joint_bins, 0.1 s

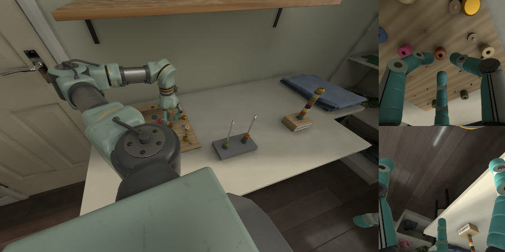R joints 116 18 -102 100 -96 99 137, 450 -34 227, 0 0 -100, 0 100 0, 142, tips 0 -82 147, 71 41 147, -71 41 147. L joints 88 119 -96 117 -123 99 -44, 166 592 64, 0 0 -100, 98 -21 0, 29, tips 0 23 146, 19 -11 147, -19 -11 146. Torso joints 252. Base. Head 67 46. Camera 54 77 549, 27 64 -72, 92 -38 0

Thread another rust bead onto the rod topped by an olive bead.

128 128 128 128 128 128 128 255 128 128 128 128 128 128 128 128 128 128 128 128 128 128 128 128 52 128 128 128 128 128 128 128 128 128 128 128 128 128 128 128
